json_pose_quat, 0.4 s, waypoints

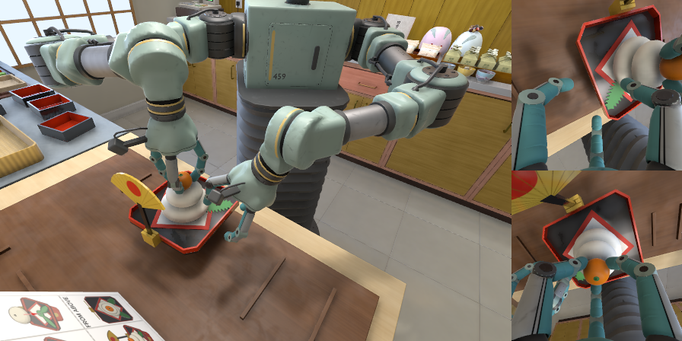R 416 -288 163, 1 0 -100, -100 -4 -1, 33, tips 0 -23 145, 19 12 145, -24 13 145. L 465 -191 114, -18 -43 -88, -35 -81 47, 79, tips 0 48 147, 41 -23 147, -41 -24 147. Base. Camera 816 -183 515, -77 10 -63, 8 100 5
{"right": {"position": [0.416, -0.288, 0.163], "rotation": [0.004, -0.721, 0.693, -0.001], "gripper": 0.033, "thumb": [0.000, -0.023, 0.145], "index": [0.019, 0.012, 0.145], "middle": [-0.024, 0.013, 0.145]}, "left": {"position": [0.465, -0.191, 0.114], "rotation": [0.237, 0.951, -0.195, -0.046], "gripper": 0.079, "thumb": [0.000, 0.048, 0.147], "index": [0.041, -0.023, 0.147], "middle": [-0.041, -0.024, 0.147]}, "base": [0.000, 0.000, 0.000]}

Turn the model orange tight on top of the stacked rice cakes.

{"right": {"position": [0.415, -0.287, 0.164], "rotation": [0.002, -0.719, 0.695, -0.004], "gripper": 0.037, "thumb": [0.000, -0.026, 0.145], "index": [0.022, 0.014, 0.145], "middle": [-0.026, 0.014, 0.146]}, "left": {"position": [0.466, -0.190, 0.113], "rotation": [0.237, 0.951, -0.194, -0.046], "index": [0.041, -0.024, 0.147]}}
